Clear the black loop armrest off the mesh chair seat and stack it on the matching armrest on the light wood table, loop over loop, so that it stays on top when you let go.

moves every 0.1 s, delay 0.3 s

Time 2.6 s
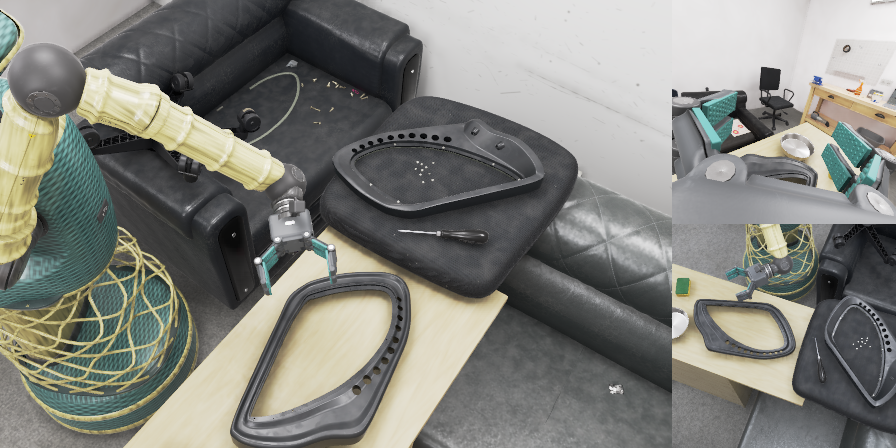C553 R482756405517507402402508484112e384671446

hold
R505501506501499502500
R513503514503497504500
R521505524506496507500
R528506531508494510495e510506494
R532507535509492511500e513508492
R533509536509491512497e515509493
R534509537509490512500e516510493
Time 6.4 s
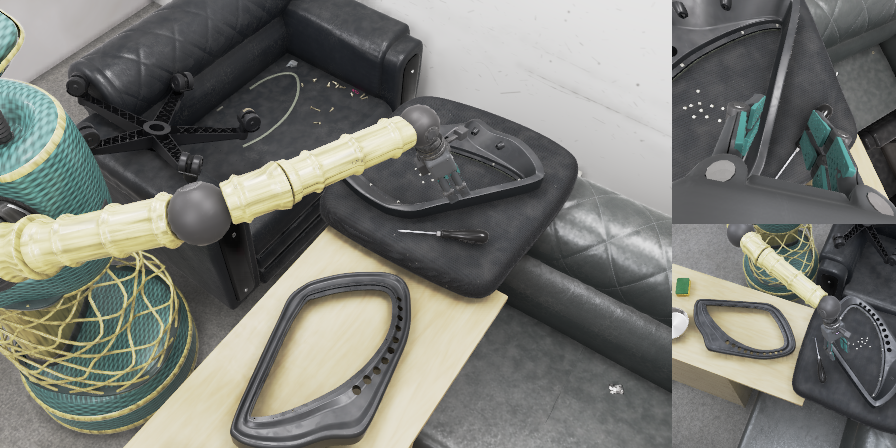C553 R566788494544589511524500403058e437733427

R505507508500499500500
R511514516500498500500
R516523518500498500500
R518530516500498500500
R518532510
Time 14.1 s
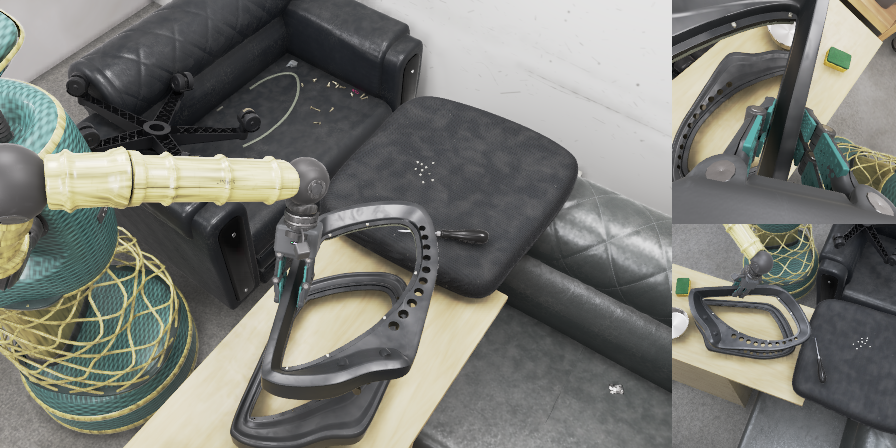C553 R475774409484586452403496524032e381677397

R497499498498502498500e498498501
hold
R500498501498500497500
hold
R500496501498500496500
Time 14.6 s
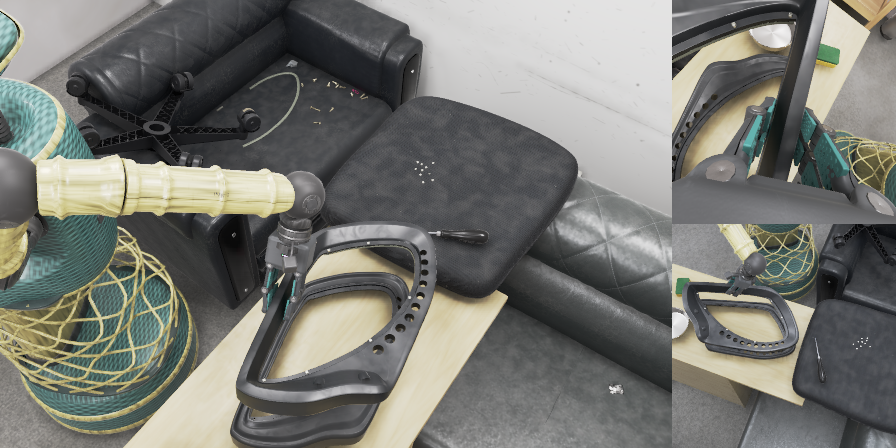C553 R472775406481586453405496531032e379677395

R501497501
R500498501498500497500
Re501501499
R500497501
R500498501
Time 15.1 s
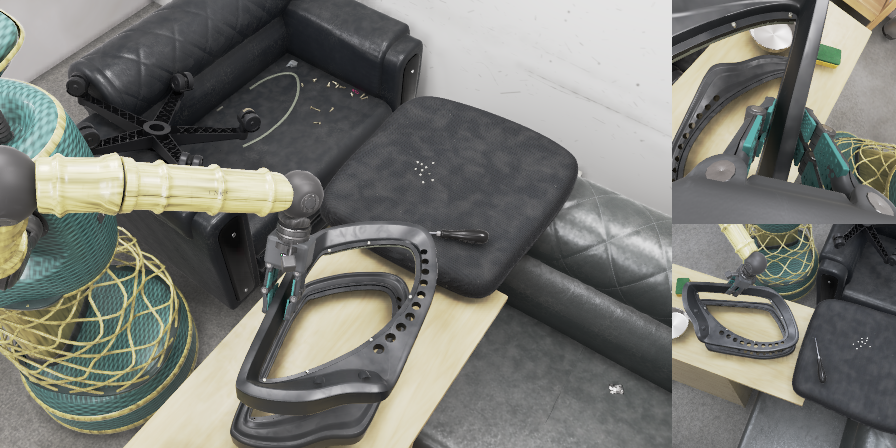C553 R472775406482586452405498532032e379676396

R500504501
R499512501
R497521500e508506496
R495528500e510508495
R491535500e509507498
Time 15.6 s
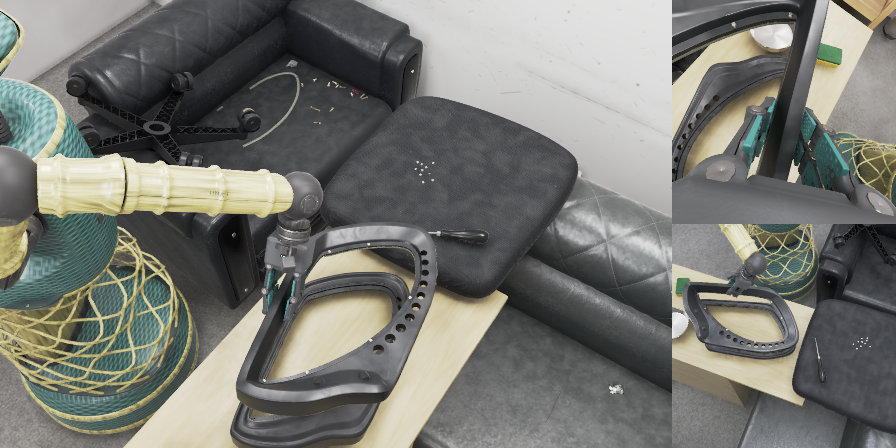C553 R472778406483586451405499532032e380677396

R487538501e509506500
R485538501e510507501
R486538500499499498500e510507501
R489536500e512508502
R493531500e513508503
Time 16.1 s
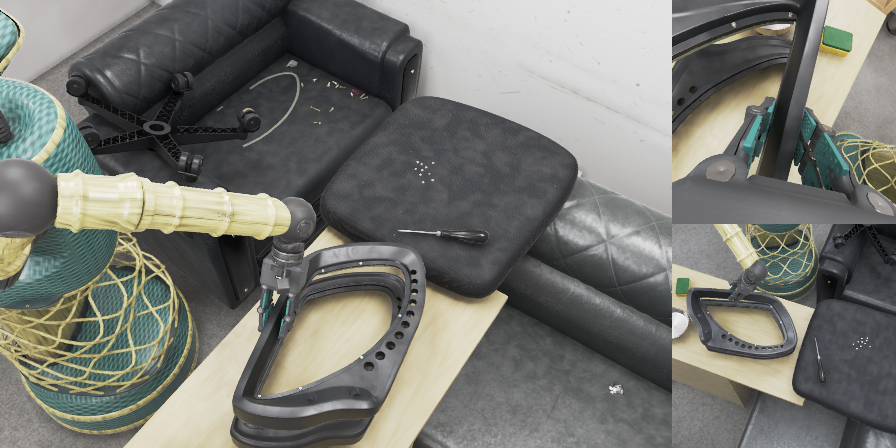C553 R467799406482585451405499532032e386682393

R497524501e511507504
R498518501e510506505
R500512501498500497500e507504505
R500508501e505502505
R499504501e503501505
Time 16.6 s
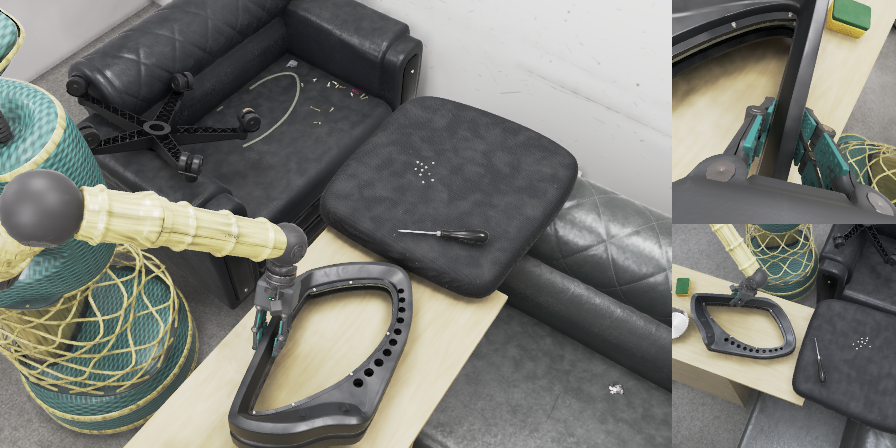C553 R463816405482585451405498531032e392687393

Re502501503
Re502501503
Re502501503
Re502501503
Re502500503
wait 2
R500505499500500501527
hold
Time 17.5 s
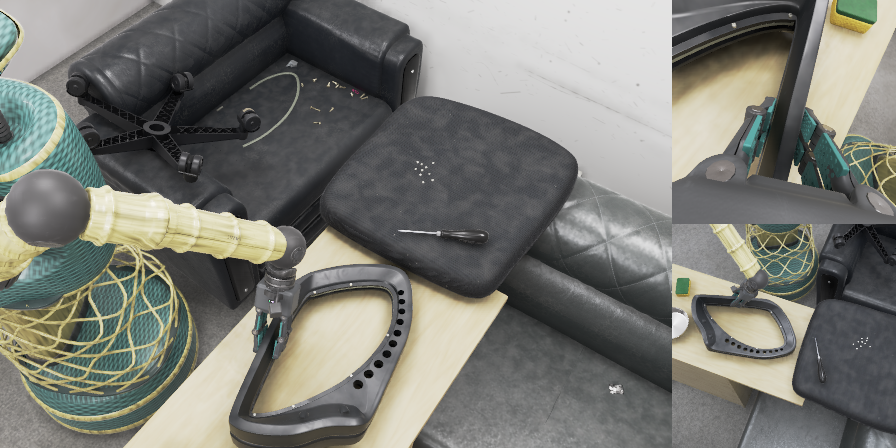C553 R463817406483585450405500531032e394687394

R500503499500500500500
R499499501
R499497501
R501491503
R502481505
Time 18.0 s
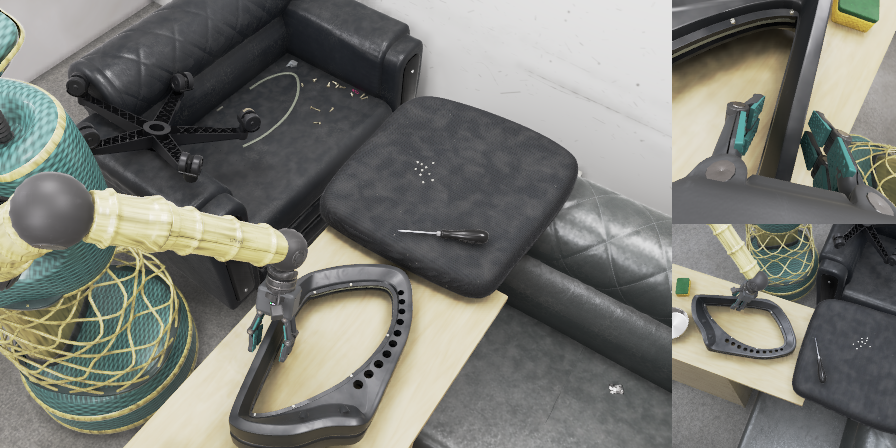C553 R463819406483585451405499531060e394688394

R503470509
R504463511
R504461512
R503462511e485489504
R503468509
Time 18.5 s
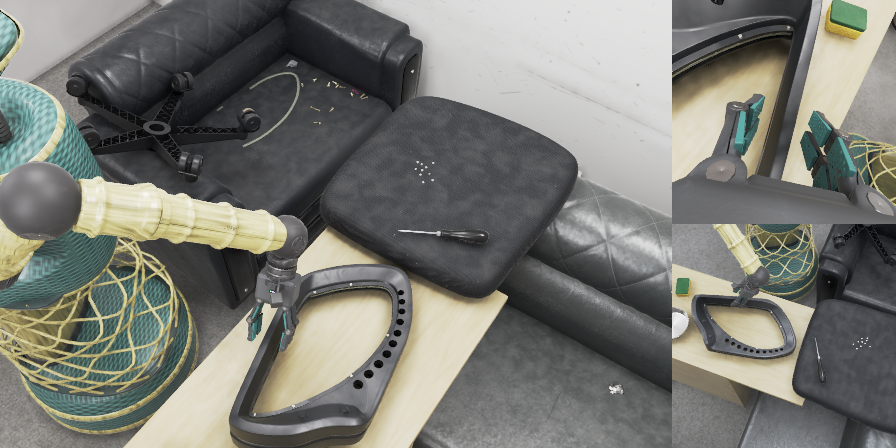C553 R464806409483585451405499531060e389683396

R503477507
R502488504
hold
hold
hold
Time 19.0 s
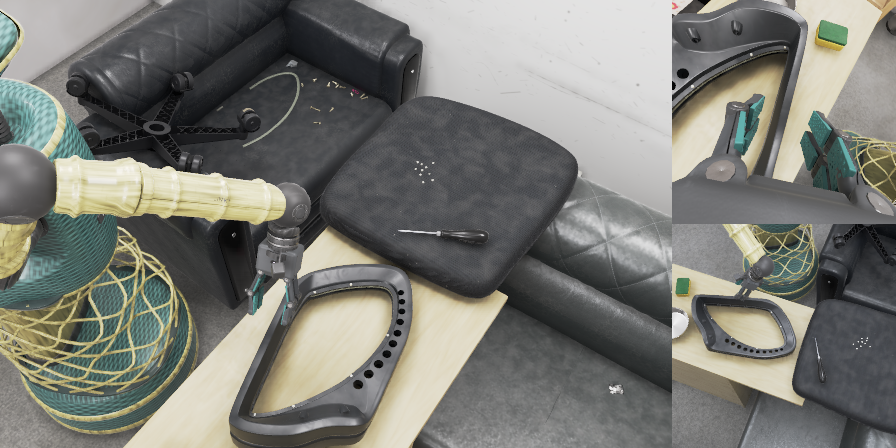C553 R466791414483585451405499531060e383678398

hold
hold
hold
hold
hold
